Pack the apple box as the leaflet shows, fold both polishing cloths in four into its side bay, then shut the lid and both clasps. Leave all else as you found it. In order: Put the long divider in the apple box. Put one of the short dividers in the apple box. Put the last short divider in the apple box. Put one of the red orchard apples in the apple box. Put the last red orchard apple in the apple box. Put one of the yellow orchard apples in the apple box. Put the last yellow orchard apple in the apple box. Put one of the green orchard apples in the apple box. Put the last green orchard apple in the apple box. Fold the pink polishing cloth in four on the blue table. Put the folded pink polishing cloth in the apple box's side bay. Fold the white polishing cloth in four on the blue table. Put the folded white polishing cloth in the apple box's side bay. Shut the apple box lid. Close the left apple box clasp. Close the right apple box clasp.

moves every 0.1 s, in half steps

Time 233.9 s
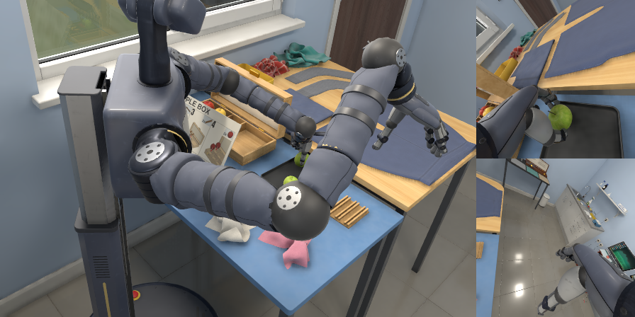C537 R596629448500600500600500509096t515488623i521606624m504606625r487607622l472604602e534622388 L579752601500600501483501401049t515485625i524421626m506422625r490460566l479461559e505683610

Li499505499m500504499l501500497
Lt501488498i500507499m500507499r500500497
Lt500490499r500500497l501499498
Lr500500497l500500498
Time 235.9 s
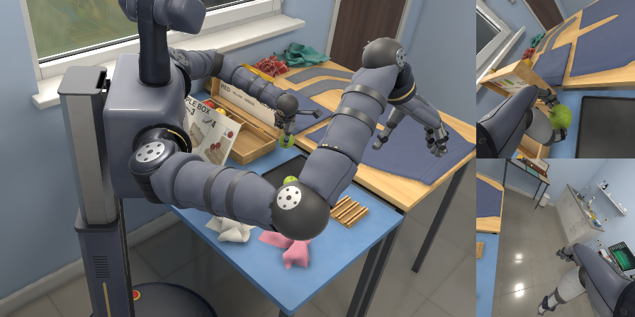C537 R596629448500600500600500509096t515488623i521606624m504606625r487607622l472604602e534622388 L560732602501600501483501401047t515484624i524422625m506423625r490457556l478459551e490672623

L415490504
L420492513
L425494528
L430496543
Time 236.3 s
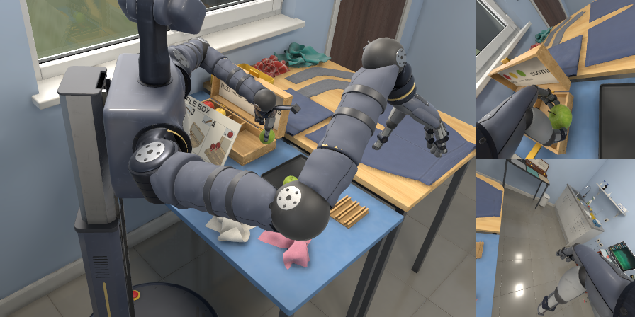C537 R596629448500600500600500509096t515488623i521606624m504606625r487607622l472604602e534622388 L542730605501600501483501401047t515484624i524422625m506423625r490457556l478459551e476665629

L434498554
L438498559
L438498559
L436498560
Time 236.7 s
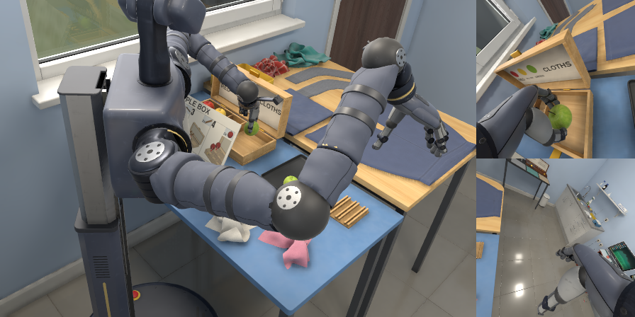C537 R596629448500600500600500509096t515488623i521606624m504606625r487607622l472604602e534622388 L528730617500600501483501401047t515484624i524422625m506423625r490457556l478459551e461650632

L437498562
L440498561e446434491
L444498559e449444488
L457502559
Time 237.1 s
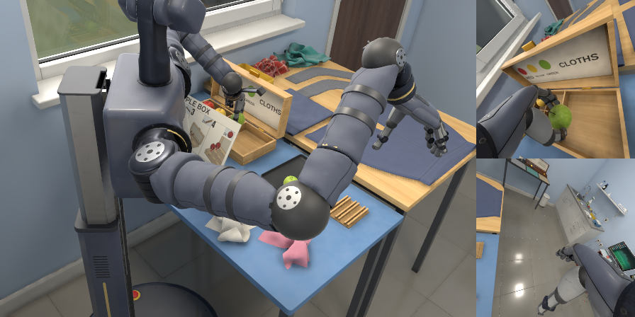C537 R596629448500600500600500509096t515488623i521606624m504606625r487607622l472604602e534622388 L515730630500600501483501401047t515484624i524422625m506423625r490457556l478459551e449636630

L475508557
L492512556
L498514556
L500516555
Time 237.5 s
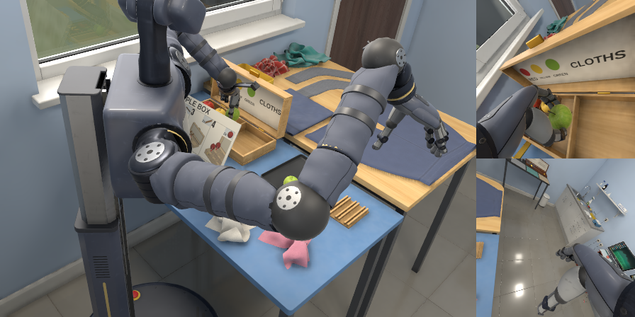C537 R596629448500600500600500509096t515488623i521606624m504606625r487607622l472604602e534622388 L512732641500600500483500401047t515484624i524422625m506423625r490457556l478459551e447632629

L502516554
L501518546
L500520538
L500526525
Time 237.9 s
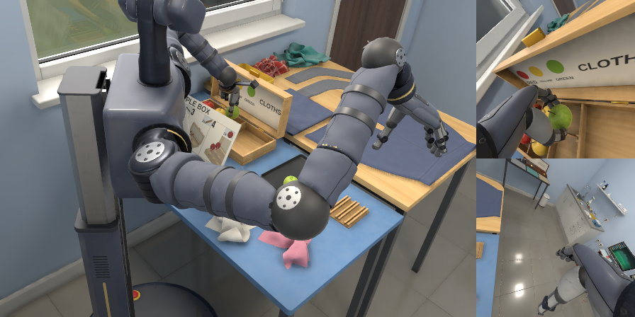C537 R596629448500600500600500509096t515488623i521606624m504606625r487607622l472604602e534622388 L512736653500600500483500401047t515484624i524422625m506423625r490457556l478459551e448634630

L500530513
L499534504
L501536504
L501528502
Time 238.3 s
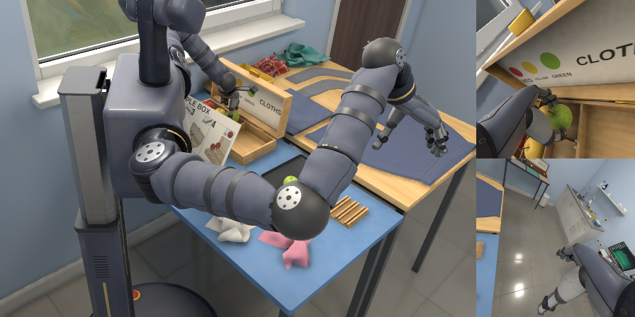C537 R596629448500600500600500509096t515488623i521606624m504606625r487607622l472604602e534622388 L513744655500600500483500401047t515484624i524422625m506423625r490457556l478459551e451638631

hold
Lt502488498i499506499
L500498500
hold
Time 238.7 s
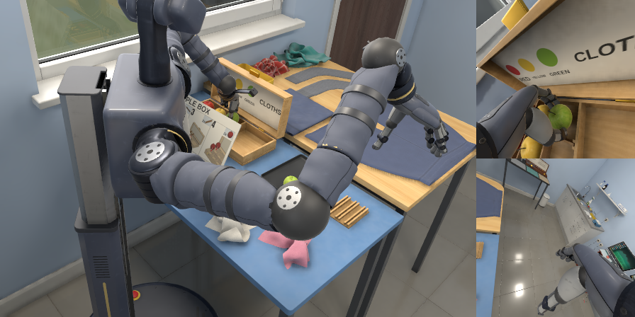C537 R596629448500600500600500509096t515488623i521606624m504606625r487607622l472604602e534622388 L512745655500600501483501401047t516484624i524422625m506423625r490457556l478459551e452639631

L500502500
L500506500
L500508500
L500508500
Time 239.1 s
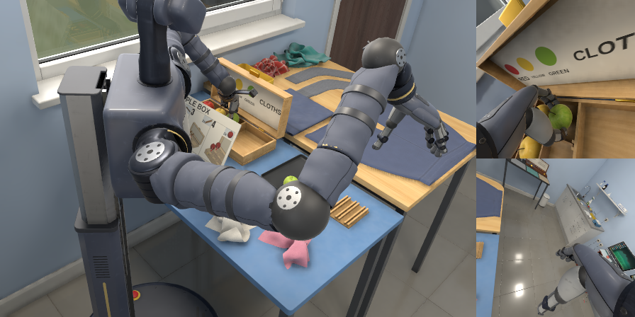C537 R596629448500600500600500509096t515488623i521606624m504606625r487607622l472604602e534622388 L512747655500600500483500401047t516484624i524422625m506423625r490457556l478459551e453640631

L500508500
L499508498
L499508498
L500510500
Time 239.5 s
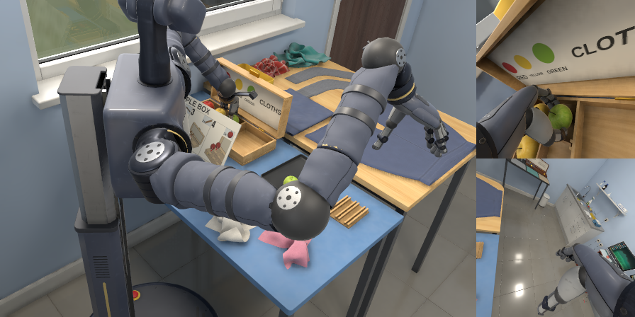C537 R596629448500600500600500509096t515488623i521606624m504606625r487607622l472604602e534622388 L512748655500600500483500401047t516484624i524422625m506423625r490457556l478459551e453641631

L500510500
L500508500
L500506500t500489498
hold
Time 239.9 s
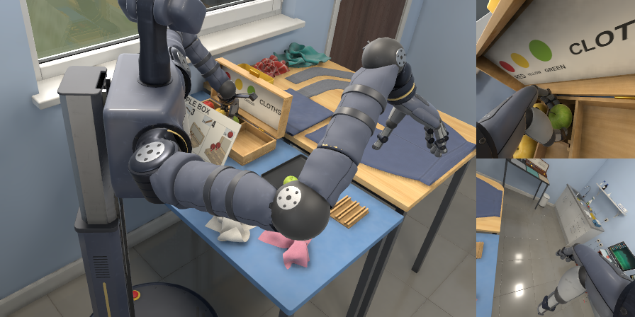C537 R596629448500600500600500509096t515488623i521606624m504606625r487607622l472604602e534622388 L513750655500600501483501401047t516484624i524422625m506423625r490457556l478459551e454643632

hold
L500500500
hold
hold
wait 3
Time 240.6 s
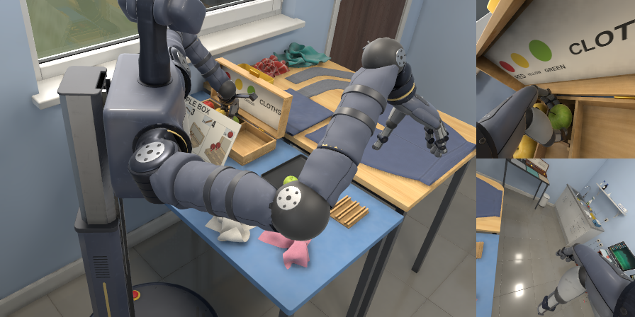C537 R596629448500600500600500509096t515488623i521606624m504606625r487607622l472604602e534622388 L513750655500600501483501401047t515484624i524422625m506423625r490457556l478459551e454643632

L498500501t500493500i500503500m500503500
Lt500499500i500501500m500501500
Lt500501500i500499500m500499500
Lt500502500i500497500m500497500
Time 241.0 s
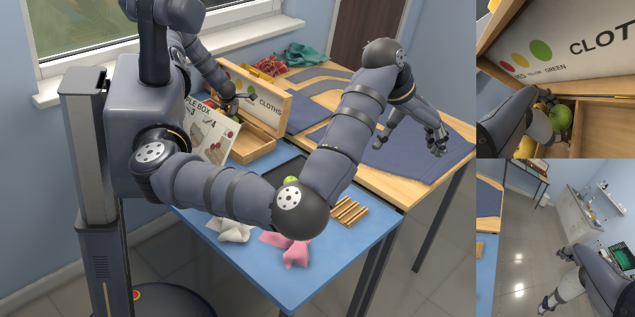C537 R596629448500600500600500509096t515488623i521606624m504606625r487607622l472604602e534622388 L512750655500600501483501401050t515486624i524421625m506422625r490457556l478459551e454643632

Lt500502500i500497500m500497500
Lt500502500
Lm500498500r500502502l500501501
Lm500499500
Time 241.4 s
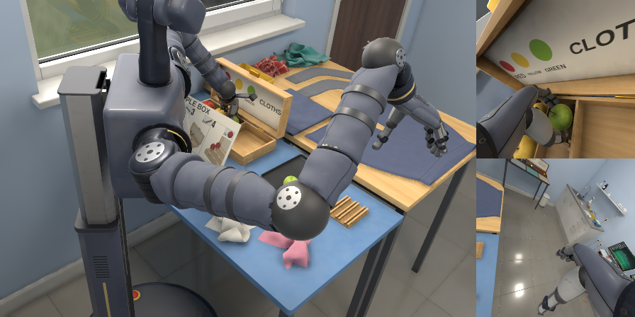C537 R596629448500600500600500509096t515488623i521606624m504606625r487607622l472604602e534622388 L512750655500600501483501401054t515488624i524419625m506419625r490458557l478459552e454643632

Lr500501502l500500501
Ll501500501
Ll501500501
hold
Ll500500501
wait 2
L500490500i499500500
L499478498
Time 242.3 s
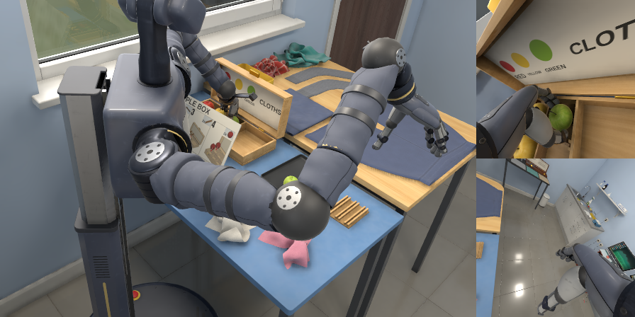C537 R596629448500600500600500509096t515488623i521606624m504606625r487607622l472604602e534622388 L512750655500600501483501401054t515488624i524419625m506419625r490459558l478459553e454642632

L499472498r500500501
L501472497r500501504l501501502
L501466497r500501504l501502503
L499462498r500501504l501502503
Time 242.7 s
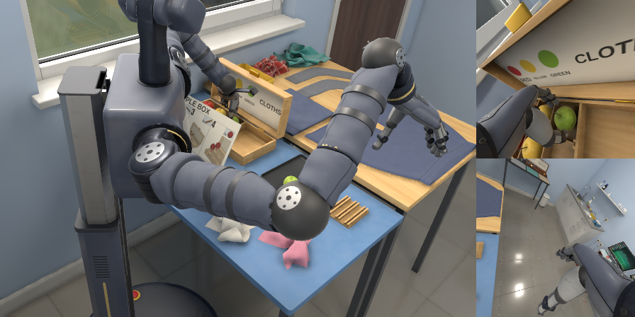C537 R596629448500600500600500509096t515488623i521606624m504606625r487607622l472604602e534622388 L512743655500600501483501401054t515488624i523419625m506419625r490460562l479461555e451638631

L499458496r500500503l500501502
L500458494r500500502l500500502
L499474496r500500502
L500492500l500500501
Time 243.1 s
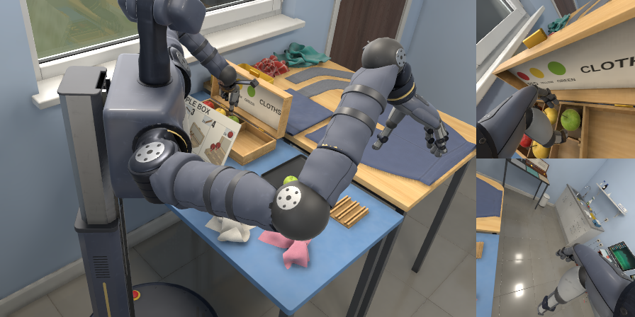C537 R596629448500600500600500509096t515488623i521606624m504606625r487607622l472604602e534622388 L512735654500600501483501401054t515488624i523419625m506419625r490460565l479462558e448633630

Ll500500501
hold
L500498494t500504500i501496500m500496500l500499501
L500490462t500507500i501493500m500493500
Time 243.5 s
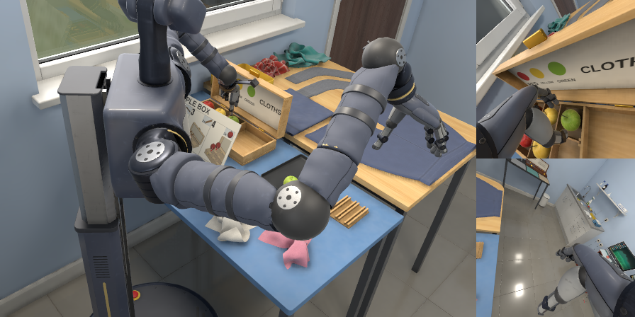C537 R596629448500600500600500509096t515488623i521606624m504606625r487607622l472604602e534622388 L512735653500600500483500401056t515488624i523418625m506418625r490460566l478461559e448633630

L501480428
L502478415500498500500i500497500
L508482413498498501500
L523488418
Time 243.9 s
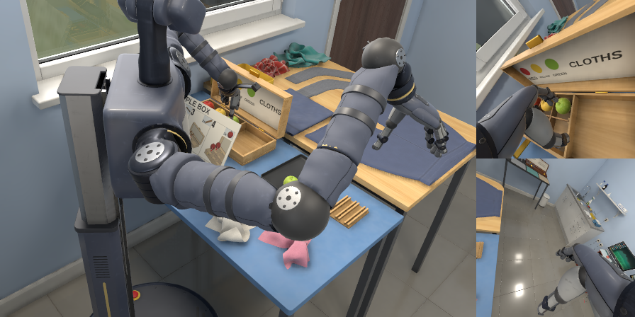C537 R596629448500600500600500509096t515488623i521606624m504606625r487607622l472604602e534622388 L513731637500600500484500401068t515494624i524412625m506412625r490460566l478461560e448633630

L538494426
L553498433
L563502436
L566504435
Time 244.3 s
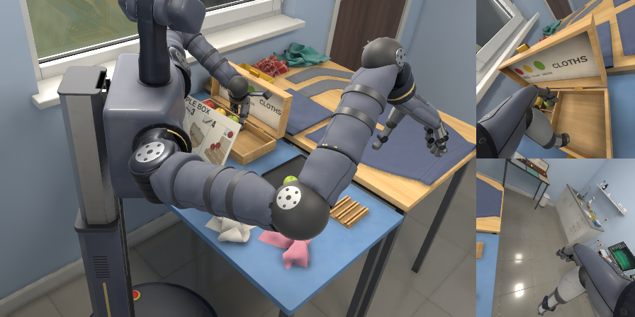C537 R596629448500600500600500509096t515488623i521606624m504606625r487607622l472604602e534622388 L522730623500600500484500401068t515494624i524412625m506412625r490460566l478461560e457645632

L566504435
L565504436
L565504436
L562504434
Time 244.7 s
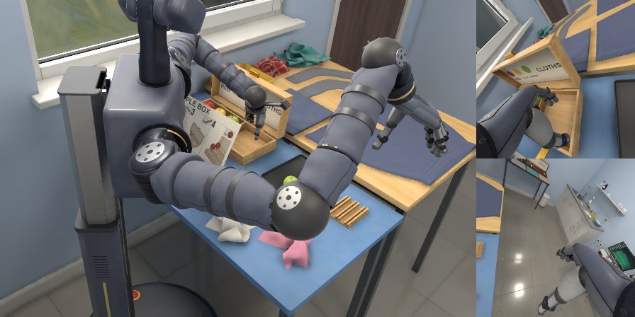C537 R596629448500600500600500509096t515488623i521606624m504606625r487607622l472604602e534622388 L538731608500600500484500401068t515494624i524412625m506412625r490460566l478461560e472662630

L559504431e578556473
L553506427
L550508424
L548508424
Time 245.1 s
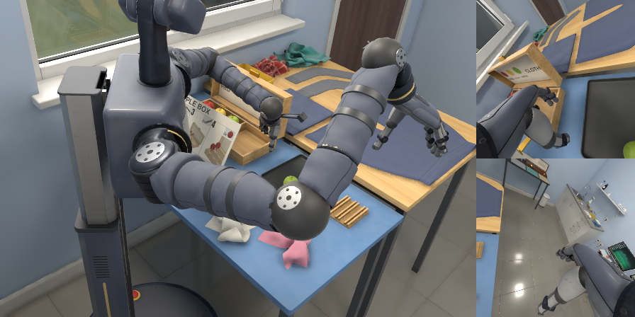C537 R596629448500600500600500509096t515488623i521606624m504606625r487607622l472604602e534622388 L549732592500600500484500401068t515494624i524412625m506412625r490460566l478461560e489674623

L550508424
L548508424
L545510427e568524447
L539514434e562510453
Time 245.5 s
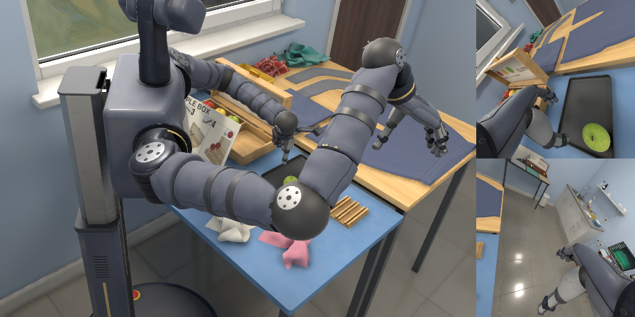C537 R596629448500600500600500509096t515488623i521606624m504606625r487607622l472604602e534622388 L560734576500600500484500401068t515494624i524412625m506412625r490460566l478461560e504682611

L530518441e551508457
L522524448e540506463
L515526459e534500469
L509518476e519498483
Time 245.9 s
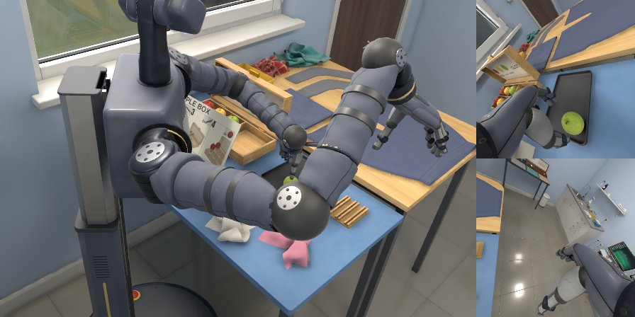C537 R596629448500600500600500509096t515488623i521606624m504606625r487607622l472604602e534622388 L565739564500600500484500401068t515494624i524412625m506412625r490460566l478461560e514683603

hold
hold
hold
hold
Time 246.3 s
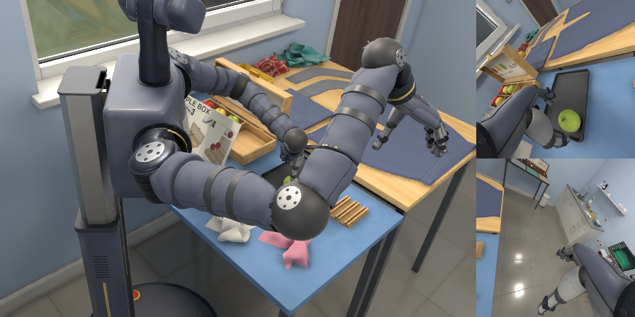C537 R596629448500600500600500509096t515488623i521606624m504606625r487607622l472604602e534622388 L565740563500600500484500401068t515494624i524412625m506412625r490460566l478461560e514683602

L500518500
L500534500
L500538500
L500532500
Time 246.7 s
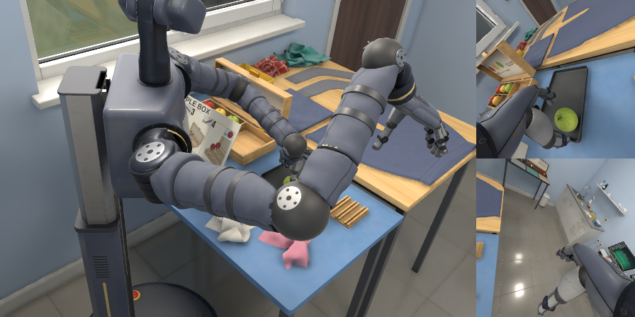C537 R596629448500600500600500509096t515488623i521606624m504606625r487607622l472604602e534622388 L565745563500600500484500401068t515494624i524412625m506412625r490460566l478461560e514685601

L500526500
L500520500
L499516498
L500516500
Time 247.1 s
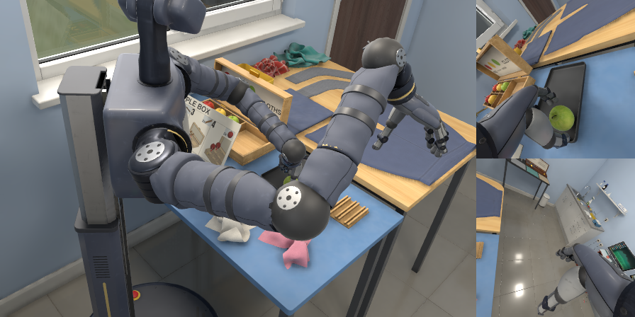C537 R596629448500600500600500509096t515488623i521606624m504606625r487607622l472604602e534622388 L566750563500600500484500401068t515494624i524412625m506412625r490460566l478461560e513687600

hold
L498502501
hold
hold
